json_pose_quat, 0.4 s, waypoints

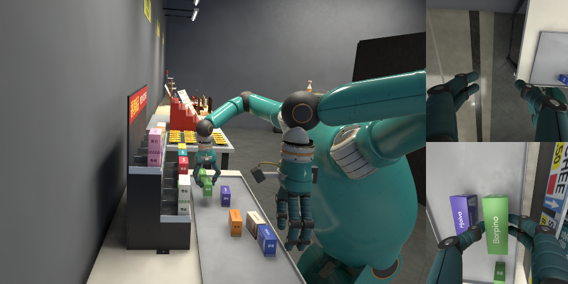R 386 -342 815, -10 0 -99, 99 4 -10, 32, tips 0 -24 145, 12 25 147, -12 24 147. L 303 437 992, 0 0 -100, 1 -100 0, 62, tips 0 40 145, 12 -39 146, -12 -39 146. Base. Camera 524 1018 1293, -11 -97 -21, -99 10 6
{"right": {"position": [0.386, -0.342, 0.815], "rotation": [0.037, -0.693, -0.719, 0.036], "gripper": 0.032, "thumb": [0.000, -0.024, 0.145], "index": [0.012, 0.025, 0.147], "middle": [-0.012, 0.024, 0.147]}, "left": {"position": [0.303, 0.437, 0.992], "rotation": [0.002, -1.000, -0.005, 0.002], "gripper": 0.062, "thumb": [0.000, 0.040, 0.145], "index": [0.012, -0.039, 0.146], "middle": [-0.012, -0.039, 0.146]}, "base": [0.000, 0.000, 0.000]}

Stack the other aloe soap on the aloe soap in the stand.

{"right": {"position": [0.383, -0.339, 0.904], "rotation": [0.024, -0.450, -0.892, 0.044], "gripper": 0.017, "thumb": [0.000, -0.014, 0.142], "index": [0.012, 0.018, 0.145], "middle": [-0.012, 0.017, 0.144]}, "left": {"thumb": [0.000, 0.040, 0.146], "index": [0.012, -0.038, 0.146], "middle": [-0.012, -0.038, 0.146]}}
